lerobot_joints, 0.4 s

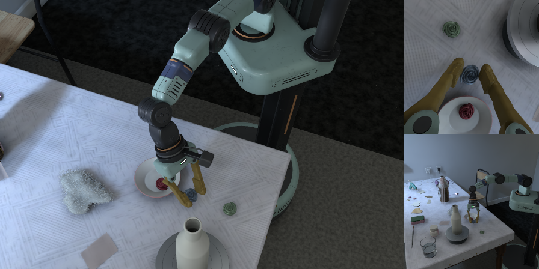R joints -33 72 44 31 62 86, 367 323 51, -17 44 -88, 93 37 1, 27. Torso joints 660. Camera 564 754 950, -26 -52 -82, -91 42 2
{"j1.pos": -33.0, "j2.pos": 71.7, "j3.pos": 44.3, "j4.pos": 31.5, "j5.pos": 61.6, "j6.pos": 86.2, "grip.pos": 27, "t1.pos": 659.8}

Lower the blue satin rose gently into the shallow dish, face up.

{"j1.pos": -21.5, "j2.pos": 66.4, "j3.pos": 48.4, "j4.pos": 31.0, "j5.pos": 66.5, "j6.pos": 76.6, "grip.pos": 26, "t1.pos": 659.8}
